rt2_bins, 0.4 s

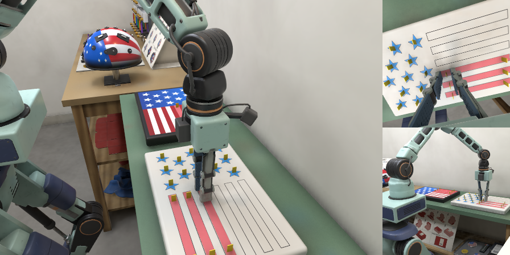R 466 -276 54, 0 0 -100, 1 -100 0, 24. Base. Camera 331 -677 442, 23 84 -50, 96 -27 -1

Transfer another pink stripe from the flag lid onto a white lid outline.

0 128 128 137 128 128 128 211 128 128 128
